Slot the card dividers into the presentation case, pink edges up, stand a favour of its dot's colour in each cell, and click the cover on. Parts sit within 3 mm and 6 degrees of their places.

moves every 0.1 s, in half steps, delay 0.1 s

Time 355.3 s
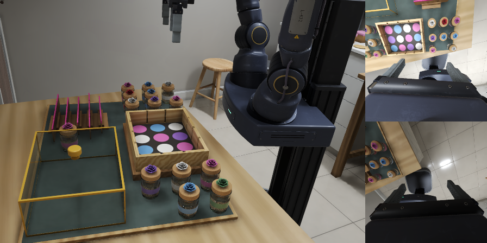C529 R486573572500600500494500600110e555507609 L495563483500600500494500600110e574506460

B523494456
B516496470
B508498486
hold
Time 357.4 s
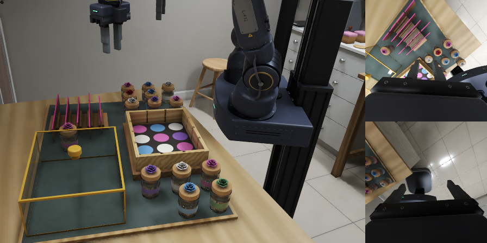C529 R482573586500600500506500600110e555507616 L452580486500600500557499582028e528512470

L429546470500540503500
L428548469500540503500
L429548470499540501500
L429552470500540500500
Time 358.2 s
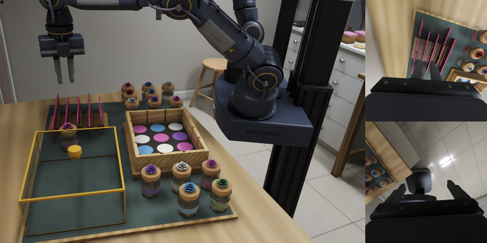C529 R482573586500600500506500600110e555507616 L421602473501600500593499537020e499537470

L478568491499514501500
L494552497
L499536499
L501520501
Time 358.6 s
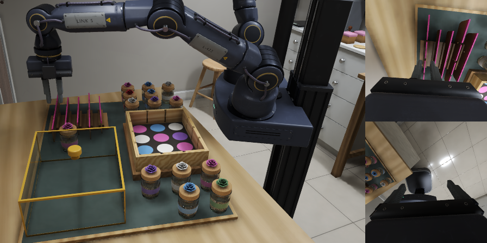C529 R482573586500600500506500600110e555507616 L414616470500600500597500524020e492548470

L503508500
L503500500
hold
hold
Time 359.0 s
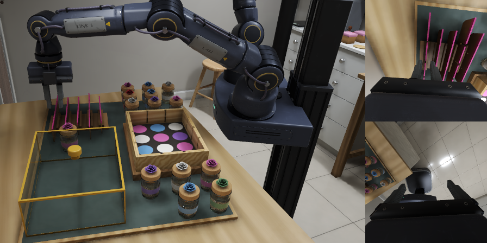C529 R482573586500600500506500600110e555507616 L414619470500600500597500525020e492549470

hold
hold
L504496501
hold
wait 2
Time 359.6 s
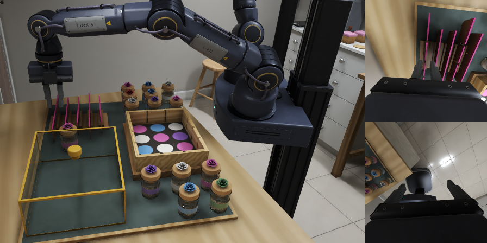C529 R482573586500600500506500600110e555507616 L414618470500600500597500525020e492548470

L501510501
L501520501
L501528499503500500500
L501528499503500500489
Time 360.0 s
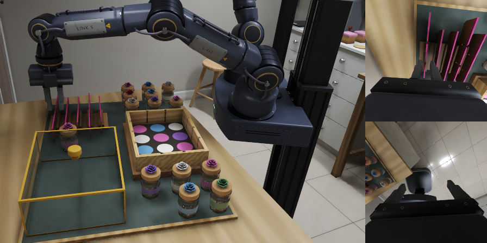C529 R482573586500600500506500600110e555507616 L414621471500600500597500525020e492549470

L503522500
L503512503
hold
hold
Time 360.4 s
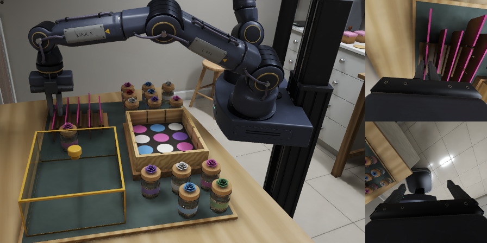C529 R482573586500600500506500600110e555507616 L414625471500600501597500525009e491551469

L503498500500500500491
hold
L501496501
L501480501
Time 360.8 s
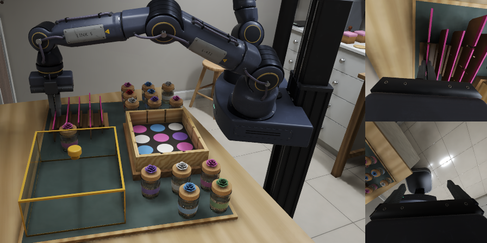C529 R482573586500600500506500600110e555507616 L414625470500600501597499525002e491551469

L503458500
L514426497
L527404492
L550402484
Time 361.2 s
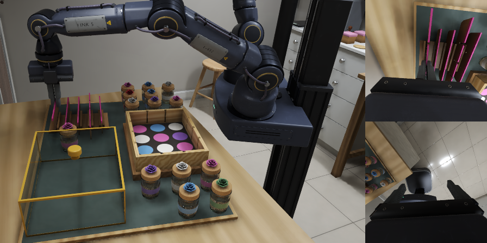C529 R482573586500600500506500600110e555507616 L415615470500600501597500525002e493548469

L574416478
L592438471
L603454464
L610472463
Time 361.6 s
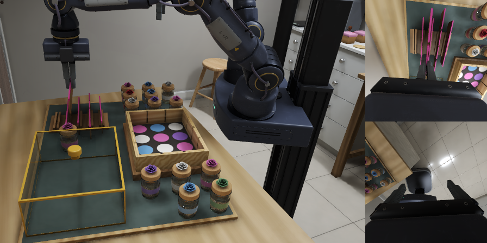C529 R482573586500600500506500600110e555507616 L431599465500600501597500525002e507531464

L612484464
L612492464499500499500
L616494463
L615498464
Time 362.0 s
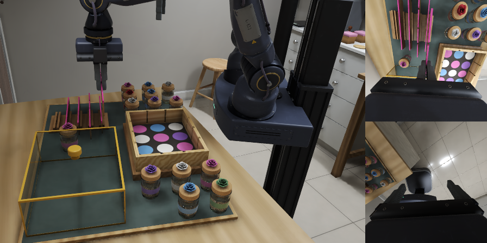C529 R482573586500600500506500600110e555507616 L454596456500600500597500525002e528517458

L613500463
L610502463
L605504466
L584508474
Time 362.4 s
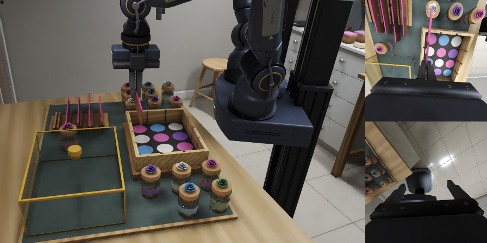C529 R482573586500600500506500600110e555507616 L478596448500600500597500525002e548510457

L561514480
L532534489
L511550497
L503548500
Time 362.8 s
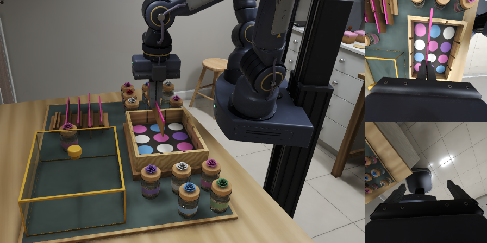C529 R482573586500600500506500600110e555507616 L488602445500600501597500525002e557507459

L501536501
L504520501
L504508501
L500500500
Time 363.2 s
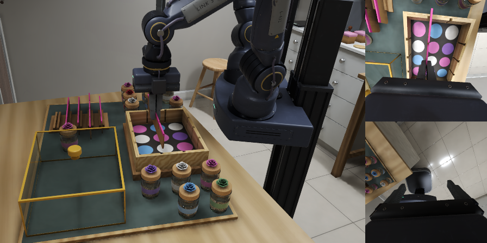C529 R482573586500600500506500600110e555507616 L489609445500600500597499525002e553508458

hold
L501498501
hold
L501500501
L499506499
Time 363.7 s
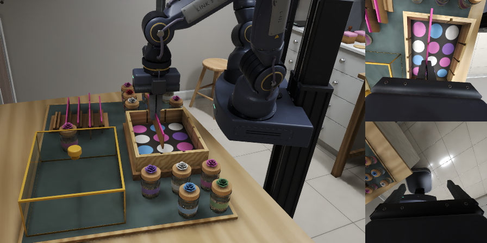C529 R482573586500600500506500600110e555507616 L488609445500600500597500525002e553508458

L497512497
L500518497
L501524499499500501500
L501538501
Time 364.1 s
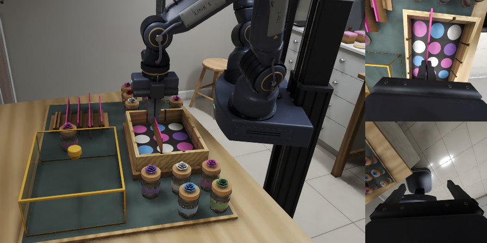C529 R482573586500600500506500600110e555507616 L488612444500600500597500525002e551509457

L501548501
L503542500
L503528500500500500518
L501512501
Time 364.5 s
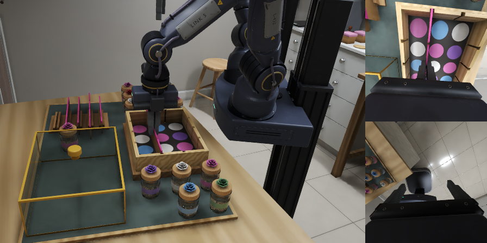C529 R482573586500600500506500600110e555507616 L488621444500600500597500525002e547511455

hold
hold
hold
hold
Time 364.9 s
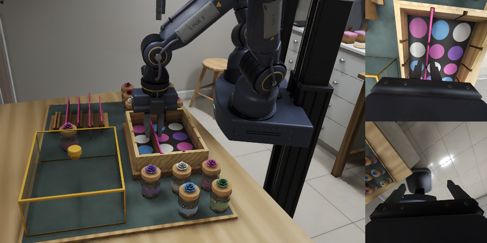C529 R482573586500600500506500600110e555507616 L488622444500600500597500525020e545511455

hold
hold
L503480500
L501462501
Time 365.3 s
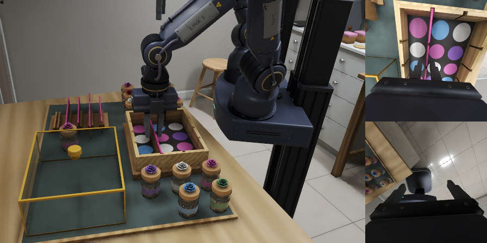C529 R482573586500600500506500600110e555507616 L488622444500600500597500525020e545511455

L497448503
L489446509
L461458524
L433472544
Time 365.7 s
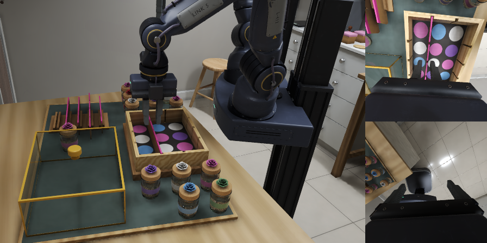C529 R483573586500600500506500600110e555507616 L486611445500600500597500525020e550509457

L415488557
L408496562
L408500562
L406502561
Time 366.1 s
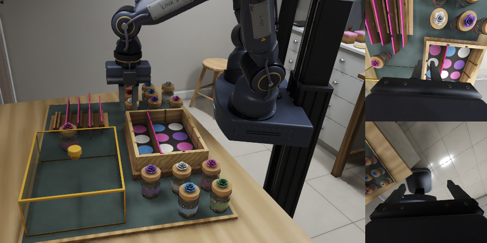C529 R482573586500600500506500600110e555507616 L467609457500600500597500525020e538513457

L405506562
L408508562
L416508556
L426510548
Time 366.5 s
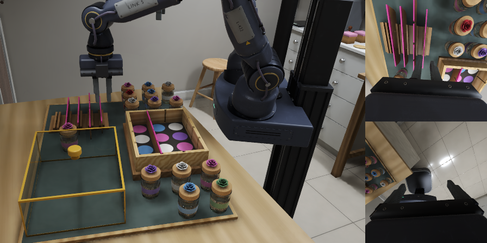C529 R482573586500600500506500600110e555507616 L447611470501600500597500525020e521520461

L448516533
L471522520
L488524508
L499524501
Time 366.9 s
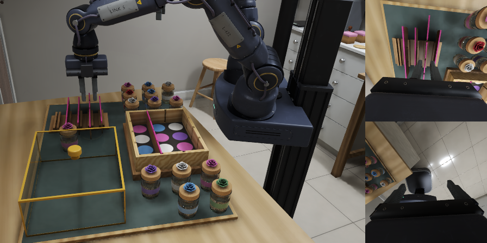C529 R482573586500600500506500600110e555507616 L437615477500600500597500525020e510527465

L503518500
L503510500
hold
hold
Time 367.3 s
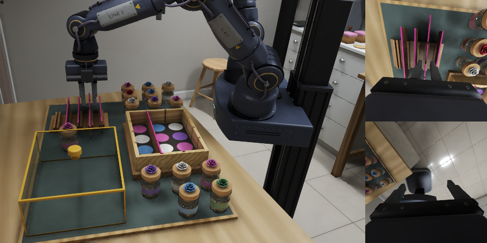C529 R482573586500600500506500600110e555507616 L437618477500600500597500525020e508528465

hold
L503508497
L504518496501502501500
L504526496
L501526499500500500489
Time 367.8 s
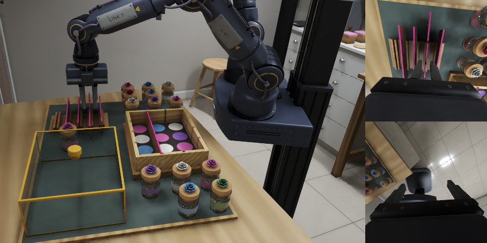C529 R482573586500600500506500600110e555507616 L437621476500600500597500524020e508529465

L503522500
L501512501
L503504500
hold
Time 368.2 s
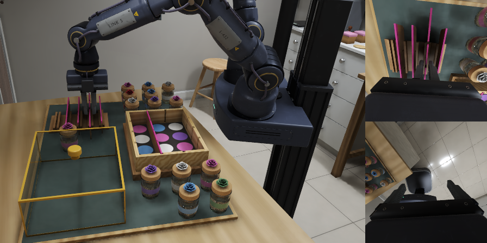C529 R482573586500600500506500600110e555507616 L437625476500600500597500524009e506530465

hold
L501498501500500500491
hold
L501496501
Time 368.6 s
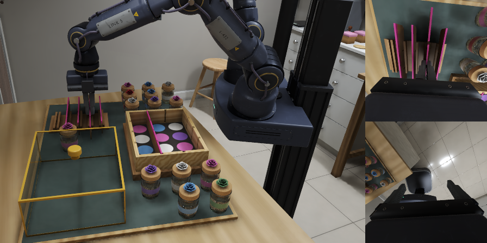C529 R482573586500600500506500600110e555507616 L437625476500600500597500524003e506531465

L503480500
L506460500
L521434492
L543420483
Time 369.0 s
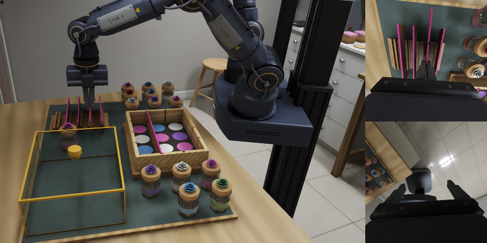C529 R482573586500600500506500600110e555507616 L438620476500600500597500524002e508529465

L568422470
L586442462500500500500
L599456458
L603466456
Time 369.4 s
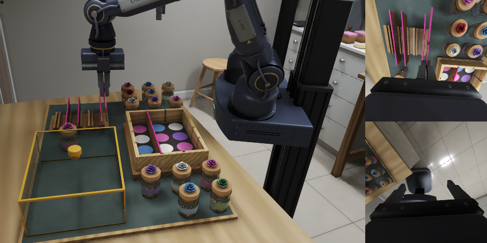C529 R482573586500600500506500600110e555507616 L453606469499600500597501524003e523518461

L604472455
L606478453
L607482454
L606484456
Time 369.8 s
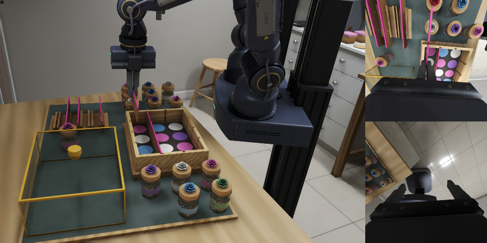C529 R482573586500600500506500600110e555507616 L474600459499600500597501524002e544510458

L604486455
L600490456
L581498465
L560506473
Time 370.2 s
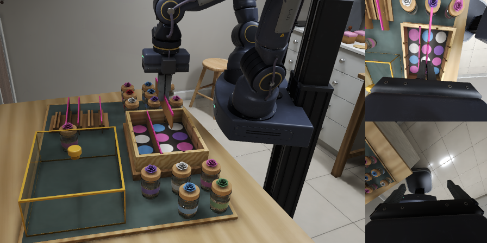C529 R482573586500600500506500600110e555507616 L495598450499600500597501524002e564506461

L532526486
L513544495
L503546500
L501534501
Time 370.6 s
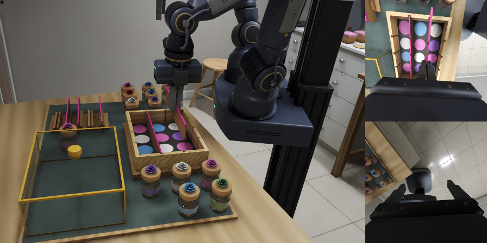C529 R482573586500600500506500600110e555507616 L501605447500600500597500524002e568506462

L501518501
L501508501
hold
hold
